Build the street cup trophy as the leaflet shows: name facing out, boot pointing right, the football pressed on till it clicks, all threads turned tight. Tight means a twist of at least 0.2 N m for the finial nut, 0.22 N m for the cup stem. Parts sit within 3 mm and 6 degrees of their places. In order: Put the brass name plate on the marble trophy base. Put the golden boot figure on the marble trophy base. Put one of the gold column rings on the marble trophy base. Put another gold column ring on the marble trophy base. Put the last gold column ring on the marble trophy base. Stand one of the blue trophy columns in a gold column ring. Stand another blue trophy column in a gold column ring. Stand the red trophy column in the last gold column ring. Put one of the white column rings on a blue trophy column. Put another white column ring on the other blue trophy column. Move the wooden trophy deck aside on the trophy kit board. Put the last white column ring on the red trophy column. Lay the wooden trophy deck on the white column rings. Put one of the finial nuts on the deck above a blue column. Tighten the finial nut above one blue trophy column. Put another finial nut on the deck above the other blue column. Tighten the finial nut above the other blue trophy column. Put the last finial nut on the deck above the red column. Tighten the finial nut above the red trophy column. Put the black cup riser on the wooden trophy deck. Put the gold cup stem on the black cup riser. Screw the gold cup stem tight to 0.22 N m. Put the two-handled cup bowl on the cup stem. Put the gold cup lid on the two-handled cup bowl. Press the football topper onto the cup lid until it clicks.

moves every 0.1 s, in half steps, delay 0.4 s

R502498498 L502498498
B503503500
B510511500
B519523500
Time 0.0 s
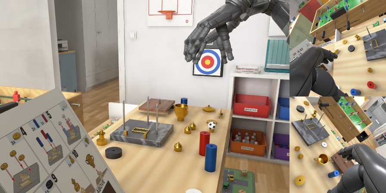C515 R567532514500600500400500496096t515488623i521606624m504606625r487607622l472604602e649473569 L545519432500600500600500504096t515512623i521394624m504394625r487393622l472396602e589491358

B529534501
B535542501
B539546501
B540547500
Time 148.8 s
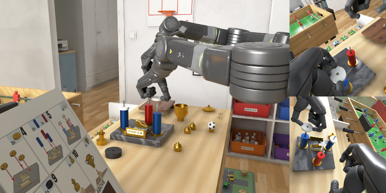C515 R511547508508599489421500439028t516517607i516577608m506543574r490540566l479539560e601512541 L511559463521594527579500439019t517478607i517431608m506456567r490459561l478459554e550518361

L502504498
L502504498
L502506498
L502506498
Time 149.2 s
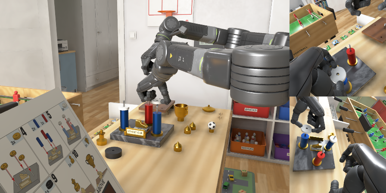C515 R511547508508599489421500439028t516517607i516577608m506543574r490540566l479539560e601512541 L511562463522593529579501439019t516478607i517431608m506456567r490459561l478459554e550520360

hold
hold
hold
hold
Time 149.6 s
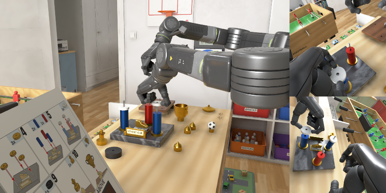C515 R511547508508599489421500439028t516517607i516577608m506543574r490540566l479539560e601512541 L511564463521593529579501439019t516478607i517431608m506456567r490459561l478459554e550521360

hold
L502512498
L502526498
L502532498
L502522498
L502514498
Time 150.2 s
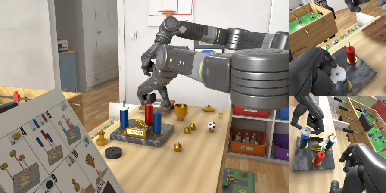C515 R511547508508599489421500439028t516517607i516577608m506543574r490540566l479539560e601512541 L511566463521593529579501439019t516478607i517431608m506456567r490459561l478459554e550521360

L502508498
hold
hold
hold
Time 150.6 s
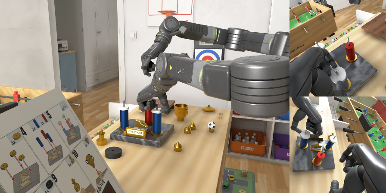C515 R511547508508599489421500439028t516517607i516577608m506543574r490540566l479539560e601512541 L511570463522593529579501439019t516478607i517431608m506456567r490459561l478459554e551524360

R504504509502508500500t501505500i501494500 Li500501500
R507510522502518500500t501511500i501489500 Lt500500501i500501500
R510518537503528503500t500503499i500497499 Lt500501500i500499500
R512524548503534503500t501509497i501492496m500500498r500500498l500500498 Lt500502500i500498500
R511528552505538503500t500499500i500497500m500500501r499500500l499500500 L502496498t500503500i500497500
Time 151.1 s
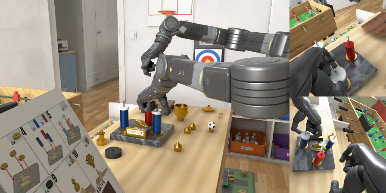C515 R511547509508599489420500440027t516517607i516576608m506543574r490540566l479539560e601512541 L511571463522593529579501439019t516478607i517431608m506456567r490459561l478459554e551525360

R511530552505540503500t500501500m500500501l500500501 L502492498t499504500i500497500
R513530552506540501500t501500501i500499502r500500501l500500501 L502472498t499505500i499494499m500500503r500500502l500500502
R515532552506540501500t501503500 L501454496t499503500i499495500m500500505
R513532552506538501500t501504499i501495498m500500499l500500499 L500448484500502500500t500501500m500500505r500500503l500500503
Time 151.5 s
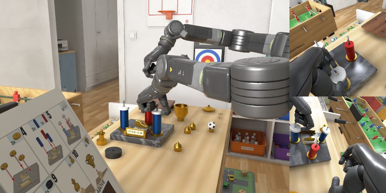C515 R513552517504599490409500458013t517526605i518566606m506543573r490540565l479539559e608514543 L511571463522593529579501439022t517480607i517429608m506456567r490459561l478459554e551525360

R511534552506538501500t501512496i502488495m500500497r500500497l500500497 L499458465500504500500m500500504e496474472
R511534552506538501500t500501500i500499500m500501500r499500500l501500500 L496462434498506502500r500500502l500500502
R511534552506540501500i499504502m500500501r500500501 L495464409495508503500r500500502
R513538552506540499500l500500502 L493462390495510505500l500501501
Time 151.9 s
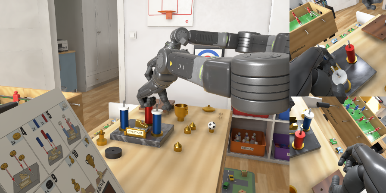C515 R515560529501600493401500487010t518528606i518564607m506543574r490540566l478539559e616516544 L511563462522593529579501439029t516484607i516423608m506456572r490459563l478460557e550522359

R511542552506540499500 L494464386495512505500
R511548552506538499500t500499501 L494464386495512505500r500501501e513486413
R510550547506534499500 L494466386493510503500l501501501e516484418
R509552535504526499500 L494464386495510505500e520484418
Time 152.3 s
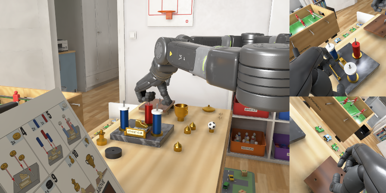C515 R517567539499600496401500510009t518529606i518564607m506543574r490540566l479539559e619517545 L510557447521594526576501435029t516484607i516423608m506456574r490459565l478460558e550518345

R504544519502516500500 L494466386495510505500e523490423
R503528507 L494466386495512505500e526492428
L495466384495512503500e529492433
L495466384495512503500
